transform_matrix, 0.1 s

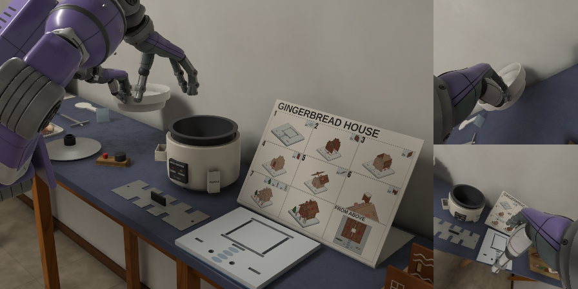R 406 -264 372, 0 0 -100, 100 0 0, 96, tips 15 -12 123, 21 106 124, 4 106 125, -13 107 122. L 585 291 188, 36 11 -93, -89 -26 -38, 0, tips 18 -43 123, 20 -56 125, 2 -52 125, -12 -54 120. Base. Camera -124 -1178 678, 55 75 -37, 81 -59 1
right matrix: -0.001 1.000 0.000 0.406 1.000 0.001 -0.001 -0.264 -0.001 0.000 -1.000 0.372; gripper: 0.096; thumb: 0.015 -0.012 0.123; index: 0.021 0.106 0.124; middle: 0.004 0.106 0.125; ring: -0.013 0.107 0.122
left matrix: 0.286 -0.889 0.358 0.585 -0.958 -0.262 0.114 0.291 -0.008 -0.376 -0.927 0.188; gripper: 0.000; thumb: 0.018 -0.043 0.123; index: 0.020 -0.056 0.125; middle: 0.002 -0.052 0.125; ring: -0.012 -0.054 0.120
base: 0.000 0.000 0.000

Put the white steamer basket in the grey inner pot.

right matrix: -0.001 1.000 0.000 0.406 1.000 0.001 0.000 -0.264 0.000 0.000 -1.000 0.372
left matrix: 0.141 -0.918 0.371 0.584 -0.990 -0.128 0.060 0.241 -0.008 -0.376 -0.927 0.211; thumb: 0.019 -0.078 0.101; index: 0.020 -0.030 0.111; middle: 0.005 -0.040 0.118; ring: -0.012 -0.053 0.119
